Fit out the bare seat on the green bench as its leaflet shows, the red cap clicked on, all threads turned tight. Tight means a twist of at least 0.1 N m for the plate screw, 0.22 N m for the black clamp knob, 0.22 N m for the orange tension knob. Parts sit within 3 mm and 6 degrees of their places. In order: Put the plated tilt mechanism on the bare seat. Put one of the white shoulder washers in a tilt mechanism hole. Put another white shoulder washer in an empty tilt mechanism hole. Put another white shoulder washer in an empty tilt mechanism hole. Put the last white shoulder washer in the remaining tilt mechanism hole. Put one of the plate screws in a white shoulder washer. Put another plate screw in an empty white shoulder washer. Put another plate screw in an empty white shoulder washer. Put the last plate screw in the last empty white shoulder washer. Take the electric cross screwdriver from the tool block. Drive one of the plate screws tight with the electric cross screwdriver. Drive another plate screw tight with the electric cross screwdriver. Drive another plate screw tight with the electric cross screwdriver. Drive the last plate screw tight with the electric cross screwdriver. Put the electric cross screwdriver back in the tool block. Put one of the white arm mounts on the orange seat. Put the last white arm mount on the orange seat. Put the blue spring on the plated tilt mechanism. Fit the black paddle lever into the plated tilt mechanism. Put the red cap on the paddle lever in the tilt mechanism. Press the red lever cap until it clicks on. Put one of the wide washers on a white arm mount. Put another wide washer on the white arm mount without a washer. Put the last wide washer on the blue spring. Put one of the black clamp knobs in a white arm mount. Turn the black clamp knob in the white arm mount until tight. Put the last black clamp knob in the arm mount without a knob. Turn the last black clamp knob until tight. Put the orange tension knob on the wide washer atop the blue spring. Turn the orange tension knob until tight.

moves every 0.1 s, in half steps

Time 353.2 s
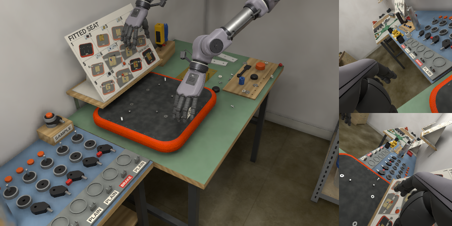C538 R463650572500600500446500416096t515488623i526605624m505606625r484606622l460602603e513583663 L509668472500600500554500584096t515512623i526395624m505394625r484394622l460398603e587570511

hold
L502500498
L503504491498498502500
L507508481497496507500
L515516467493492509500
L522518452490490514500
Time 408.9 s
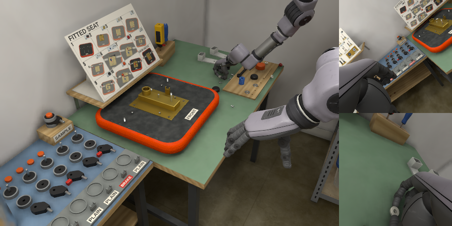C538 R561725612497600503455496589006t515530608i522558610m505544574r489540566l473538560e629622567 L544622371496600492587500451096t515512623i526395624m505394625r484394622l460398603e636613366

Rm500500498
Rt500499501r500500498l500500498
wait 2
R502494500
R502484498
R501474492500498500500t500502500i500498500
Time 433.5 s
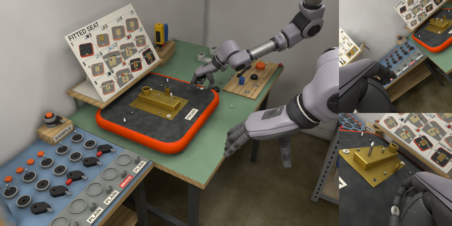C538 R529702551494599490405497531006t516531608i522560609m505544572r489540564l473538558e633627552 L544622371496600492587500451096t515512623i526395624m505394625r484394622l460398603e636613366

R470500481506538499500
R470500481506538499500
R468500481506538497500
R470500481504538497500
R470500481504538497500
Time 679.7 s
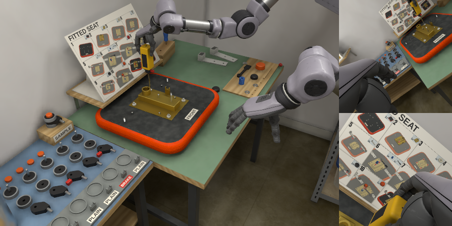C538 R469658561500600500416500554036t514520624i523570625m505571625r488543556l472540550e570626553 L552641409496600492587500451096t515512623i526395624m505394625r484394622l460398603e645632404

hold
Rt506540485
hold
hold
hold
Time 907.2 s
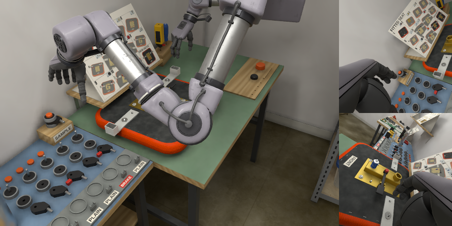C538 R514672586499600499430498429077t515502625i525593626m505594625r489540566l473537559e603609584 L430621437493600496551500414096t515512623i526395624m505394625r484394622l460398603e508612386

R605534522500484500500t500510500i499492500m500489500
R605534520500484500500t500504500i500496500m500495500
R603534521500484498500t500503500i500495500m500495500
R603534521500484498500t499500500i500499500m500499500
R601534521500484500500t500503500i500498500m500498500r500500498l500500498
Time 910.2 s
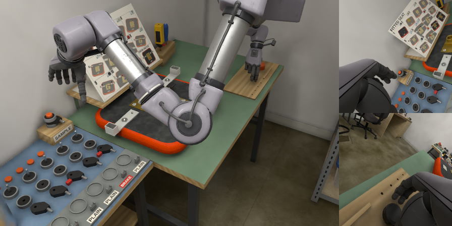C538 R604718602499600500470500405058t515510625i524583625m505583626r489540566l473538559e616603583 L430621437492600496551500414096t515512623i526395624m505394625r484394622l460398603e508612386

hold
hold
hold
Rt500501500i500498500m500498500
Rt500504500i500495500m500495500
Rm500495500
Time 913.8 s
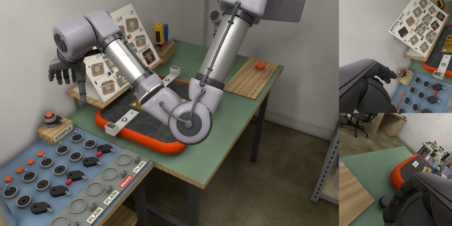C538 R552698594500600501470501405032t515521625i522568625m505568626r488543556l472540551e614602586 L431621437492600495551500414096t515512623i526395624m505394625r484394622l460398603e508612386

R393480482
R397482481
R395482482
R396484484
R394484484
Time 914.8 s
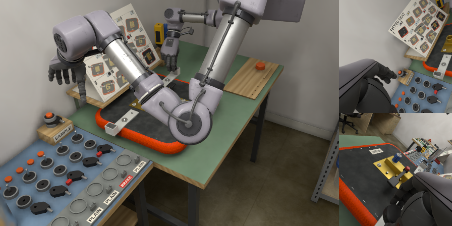C538 R496691585500600500470500405032t515521624i522568625m505568626r488543556l472540551e568623570 L430621437492600495551500414096t515512623i526395624m505394625r484394622l460398603e508612386

R423506487t503528492i499488497m500485494
R452512490t503531490i499486496m500484493
R473516495t503532490i499485496m500483493
R490512500t503529491i499487496m500484493
R494506499t502523494i499490497m500487495
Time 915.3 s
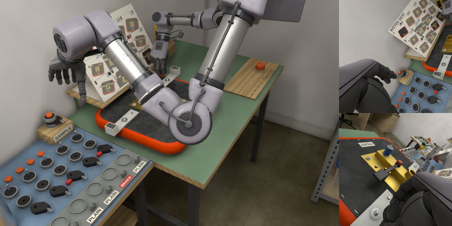C538 R486694584500600500470500405031t515521625i522567625m505568626r488543556l472540551e553621566 L430621437492600496551500414096t515512623i526395624m505394625r484394622l460398603e508612386

hold
hold
hold
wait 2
R515512491
R530524485498500500500
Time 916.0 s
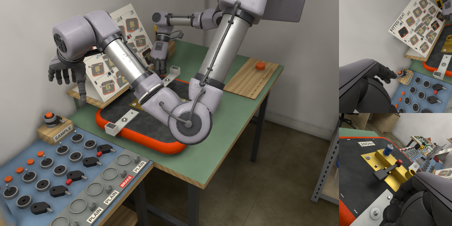C538 R487695583500600501470501405032t515521625i522567625m505568626r488543556l472540551e554622565 L430621437492600496551500414096t515512623i526395624m505394625r484394622l460398603e508612386

R530530485
R517526493
R505520495
R502514498
hold
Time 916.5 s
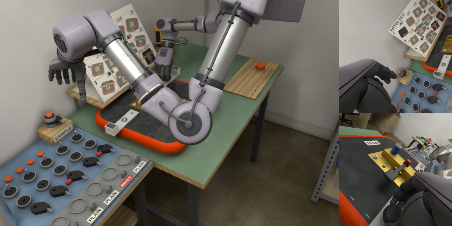C538 R491702581500600500470500405032t515521625i522567625m505568626r488543556l472540551e556623564 L430621437492600496551500414096t515512623i526395624m505394625r484394622l460398603e508612386

R500502500
Rt503527492i499488497m500486494
Rt504530491i499487497m500485494
R500502500500504500500t504532489i499485496m500483493
R500502500500526500500
R498502500500554500500
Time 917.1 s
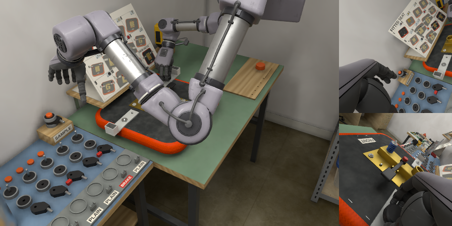C538 R491702581500600500457500409031t516522624i522567625m505568625r488543556l472540551e559624564 L430621437493600496551500414096t515512623i526395624m505394625r484394622l460398603e508612386

R498502498500584500500
R498504498502606500500
R498504498502616500500
R498502500500614502500
R498502500500612502500
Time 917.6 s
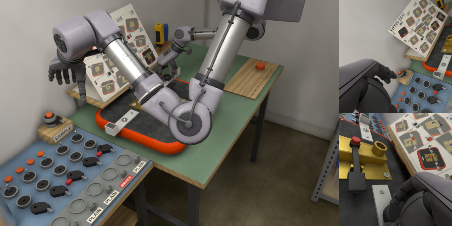C538 R490702581501600500401501484031t516522624i522567625m505568625r488543556l472540551e580628553 L430621437493600496551500414096t515512623i526395624m505394625r484394622l460398603e508612386

R498502500502606502500
R498502502502600500500
R498502502502600500500
R498502502504598499500
R498502502504598499500
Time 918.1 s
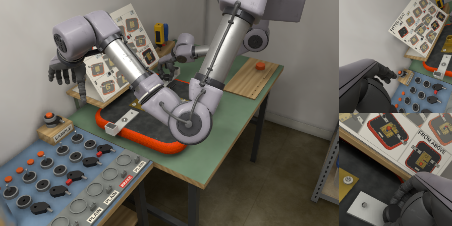C538 R490702581501600499427501569031t516521624i522567625m505568625r488543556l472540551e579630532 L430621436492600496551500414096t515512623i526395624m505394625r484394622l460398603e508612386

R498502502502600500500
R498504502502608500500
R500502502502616500500
R500502502502616498500
R500502502502616498500
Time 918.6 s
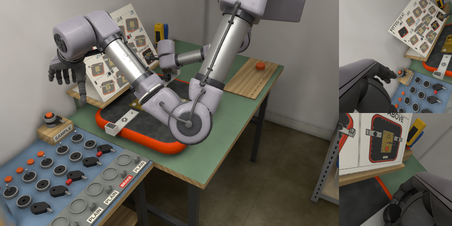C538 R490702582500600499520501598031t515521624i522567625m505568625r488543556l472540551e560629527 L431621437492600495551500414096t515512623i526395624m505394625r484394622l460398603e508612386

R500502502502618498500
R502502502500616498500
R502502502500618498500
R502502500500614498500
R502500500500594498500
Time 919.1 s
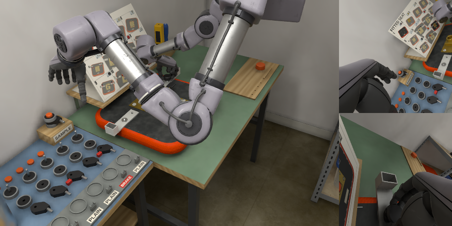C538 R491702582500600500595500532031t514522624i522567625m505568625r488543556l472540551e533619539 L430621437492600496551500414096t515512623i526395624m505394625r484394622l460398603e508612386

R502500500500568498500
R500502500498536498500
R500502500498514498500
R500500500500504500500
hold
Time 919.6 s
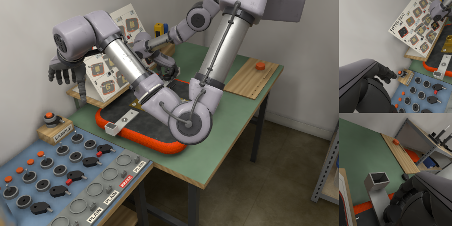C538 R491702582501600500600499509031t514522624i522567625m505568625r488543556l472540551e526614545 L430621437492600496551500414096t515512623i526395624m505394625r484394622l460398603e508612386

hold
Rt504525494i499489497m500487496
Rt501509499i500496499m500496499
Rt500499500i500501500m500500499
Rm500501500
hold
Rt500500499i500501500m500501500
Rt500498500i500503500m500502500
Rt501495500i501508500m500507500r500499503l500499502
Rt501495501i501508500m500507500r500499505l500499504
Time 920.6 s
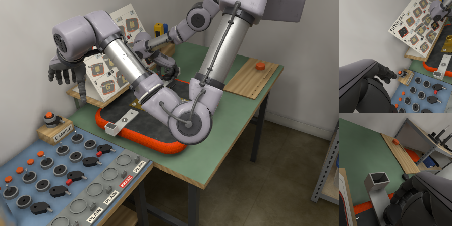C538 R491702582501600500600499509040t514517624i523572626m505573626r488543556l472540551e526614545 L430621437492600496551500414096t515512623i526395624m505394625r484394622l460398603e508612386

Rt501498500r500499505l500499505
Rt500501500i500502500m500501500r500499505l500499505
Rr500499505l500499504
R500502500500496500500r500498504l500499503
R500502500500472500500l500499502
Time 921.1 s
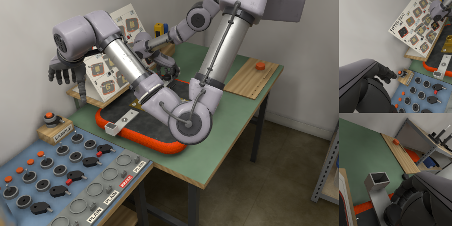C538 R491702582501600500599499510046t515516624i523578626m505577626r489541565l473538558e526614545 L430621437492600496551500414096t515512623i526395624m505394625r484394622l460398603e508612386

R498500500500446500500
R497502496500418500500
R498502498500396502500
R500502498500388502500
R502500498500386502500
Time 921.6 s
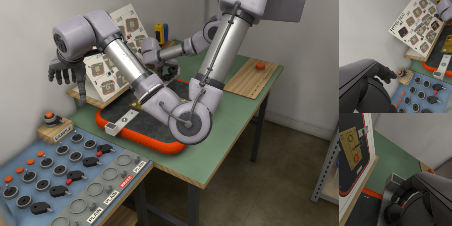C538 R491702582501600499565500576046t515516624i523578626m505577626r489540566l473537559e543624533 L430621436493600496551500414096t515512623i526395624m505394625r484394622l460398603e508612386

R500500498500382502500
R500500498500384502500
R500500500502384502500
R502498500501386504500
R502498500499390504500
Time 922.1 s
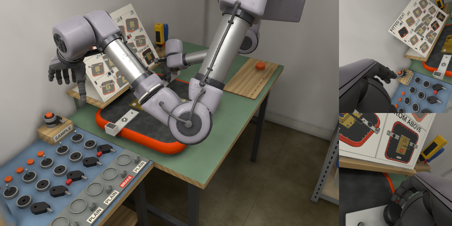C538 R491702581502600499464501593046t515516624i523578626m505577626r489540566l473537559e570630527 L430621436493600496551500414096t515512623i526395624m505394625r484394622l460398603e508612386

R500498502499396504500
R498498502501400504500
R500498502500404502500
R500498500498402502500
R498498500496398503500
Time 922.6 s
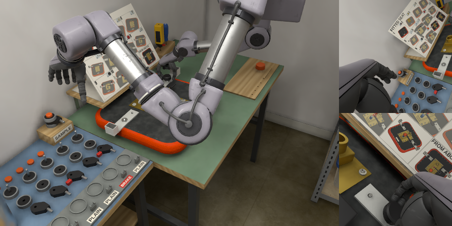C538 R491703581501600501404501527046t515516624i523578626m505577626r489540566l473537559e582630539 L430621436493600496551500414096t515512623i526395624m505394625r484394622l460398603e508612386

R496498501496396501500
R496496501498392500500
R496496501496384501500
R498498500496386501500
R498496500496384501500
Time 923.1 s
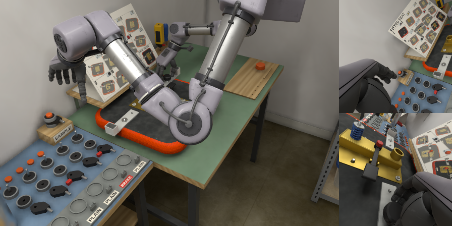C538 R491703581501600502426502433046t515516624i523578626m505577626r489540566l473537559e571626560 L430621437492600496551500414096t515512623i526395624m505394625r484394622l460398603e508612386

R498496500496384501500
R498496500496392499500
R498498498498410498500
R497496496498438498500
R502498498499466496500
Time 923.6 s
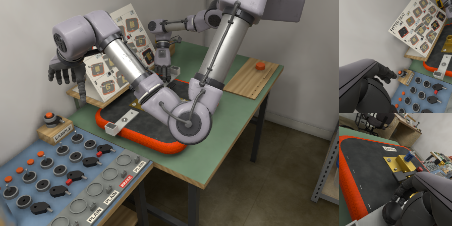C538 R490702581499600500503500400046t515516624i523578626m505577626r489540566l473537559e544619564 L430621437492600495551500414096t515512623i526395624m505394625r484394622l460398603e508612386

R500498500500488498500
hold
hold
Rt500502500i500498500m500497500
Rt500505500i500495500m500494500
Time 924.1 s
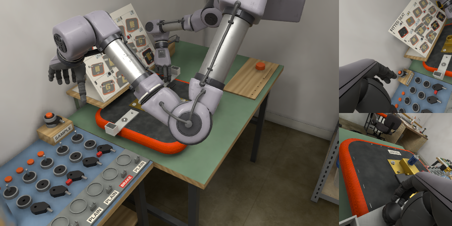C538 R490702581500600500509500400044t515517624i523577626m505576626r489540566l473537559e541618563 L430621437492600496551500414096t515512623i526395624m505394625r484394622l460398603e508612386

Ri500495500
Rt500504500i499494500m500494500
Rt500504500i499494500m500494500
Rt500501500i500497500m500499500
Rt501512498i500494499m500494498r500501499l500500499
Rt502523494i499489497m500489495r500500497l500500498
R500500500500506500500t503531490i499485496m500485494l500500497
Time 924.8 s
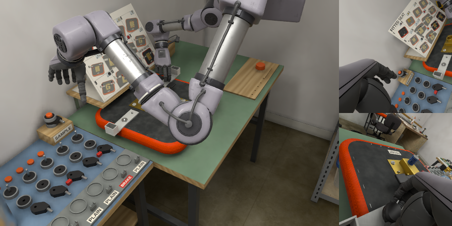C538 R491702581500600500508500400032t515523624i523570626m505569625r489540564l473537558e541618563 L430621437492600496551500414096t515512623i526395624m505394625r484394622l460398603e508612386

R500500500500530500500i499485495r500500497
R500500500500558500500t503531490i499483495m500484494r500500497l500500498
R500500500500586500500l500500498
R500500500500606500500r500500497l500500498
R500500500500612500500
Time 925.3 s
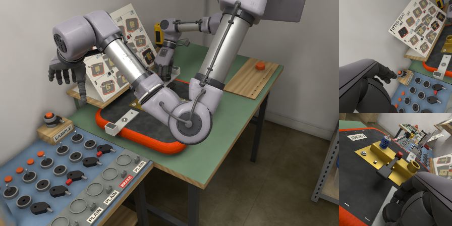C538 R491702581501600500442501419031t514523624i523570625m505569625r489540559l473537554e561624563 L430621437493600496551500414096t515512623i526395624m505394625r484394622l460398603e508612386

R500502500500614502500r500501497l500501498
R500502500502614502500
R500500500502616502500
R500500502502608502500r500501499l500501498
R500500502502604502500
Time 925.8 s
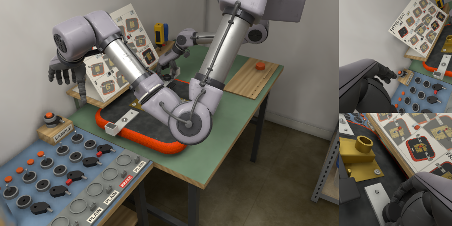C538 R491702581501600499400501507031t514523624i523570625m505569625r488541557l473539552e582629547 L430621436493600496551500414096t515512623i526395624m505394625r484394622l460398603e508612386

R500500502502598502500
R500500500504598499500r500501499l500501499
R498500500504596499500
R498500500504598499500
R500502500502600500500
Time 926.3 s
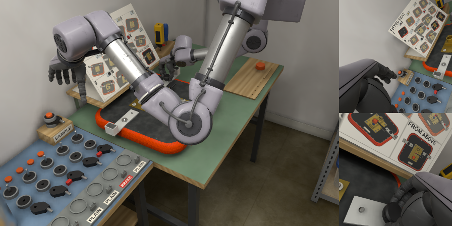C538 R491702581500600499445501583031t514523624i523570625m505568625r488543556l472540550e577630530 L431621436492600496551500414096t515512623i526395624m505394625r484394622l460398603e508612386

R500502500502606498500t505532489
R500500500502612498500
R498500500502616498500
R498500500502616498500
R498500500501614496500
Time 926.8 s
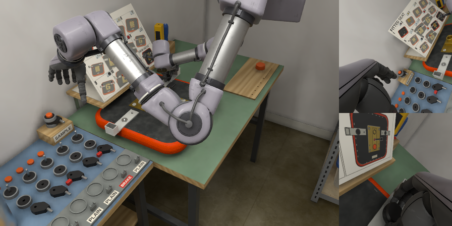C538 R491702581499600499544501590031t514523624i522569625m505568625r488543556l472540550e554628528 L431621437492600495551500414096t515512623i526395624m505394625r484394622l460398603e508612386

R498500500501614496500
R498500500500614498500
R498500500500610498500
R500500500499588496500
R500498500499564496500
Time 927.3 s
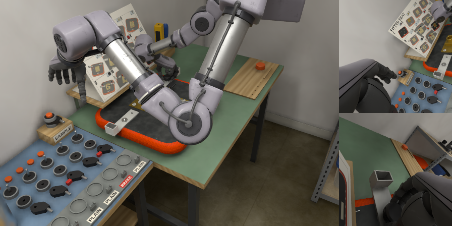C538 R491702581500600500598500519031t513523624i523570625m505569625r488543556l472540550e529617541 L430621437492600496551500414096t515512623i526395624m505394625r484394622l460398603e508612386

R500498500498534498500
hold
Rt507531489
hold
Rt504523493i499489497m500489496
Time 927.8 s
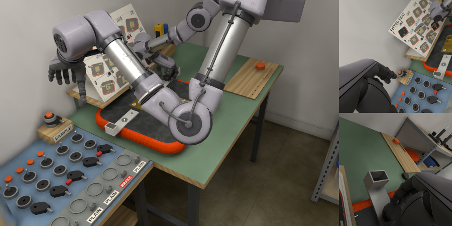C538 R491702581500600499600500509031t516523624i523570625m505568625r488543556l472540550e526614544 L430621436492600496551500414096t515512623i526395624m505394625r484394622l460398603e508612386

Rt500507499i500496499m500497499
Rt498500500i500500499m500501500
Rt499499500i500501500
Rm500501500
Rt499500500
Rt500497500i500503500m500503500
Rt500494500i501507500m500507500r500499503l500499503
Rt501495500m500508500r500499505l501498505
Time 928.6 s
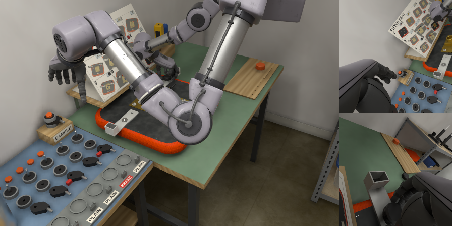C538 R491702581500600499600500509044t514517624i523577625m505576626r488542557l472539552e526614545 L430621437492600496551500414096t515512623i526395624m505394625r484394622l460398603e508612386

Rt501498500i500503500m500504500r500499506l501497506
R500500500500494500500i500499500r500499506l500499505
R500502500500472500500i500499500m500499500r500499505l500500504
R500502500500444500500t500501500
R500502498500414502500
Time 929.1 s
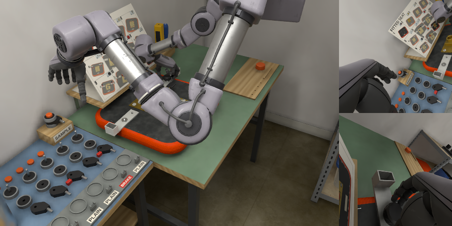C538 R491702582500600499593500537046t515516624i523577625m505578626r489540565l473538559e530617541 L430621437493600496551500414096t515512623i526395624m505394625r484394622l460398603e508612386

R502502500500394502500r500500501l500500501
R504502499500386500500
R502500500502384502500
R498498500502384502500
R500500500500384502500
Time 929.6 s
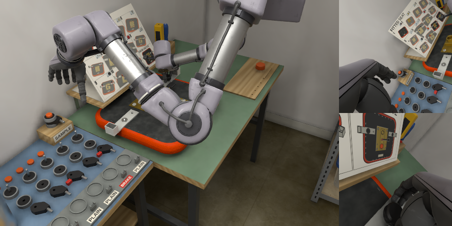C538 R491702581501600499514501599046t515516624i523577625m505578626r489540566l473538560e556628528 L430621436493600496551500414096t515512623i526395624m505394625r484394622l460398603e508612386

R502500502500384502500
R502500502501386504500
R500498502501390504500
R498498502501396504500
R498498502498402502500
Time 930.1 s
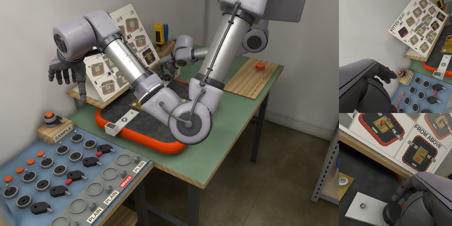C538 R491703582501600500424501565046t515516624i523577625m505578626r489540566l473538560e577630530 L430621437493600496551500414096t515512623i526395624m505394625r484394622l460398603e508612386

R500498502498404502500
R498498502498402502500
R498498500498400502500
R496498501496394501500
R498498500496390501500
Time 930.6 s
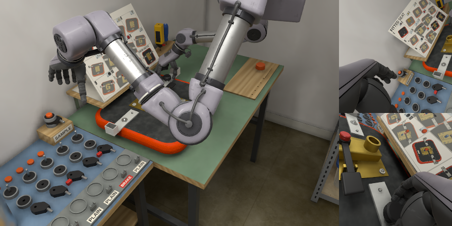C538 R491703582501600501403502477046t515516624i523577625m505578626r489540566l473538560e581629549 L431621437493600496551500414096t515512623i526395624m505394625r484394622l460398603e508612386

R498496500496386501500
R498496498496386501500
R496496501496384501500
R498498500496384501500
R498496498496392499500
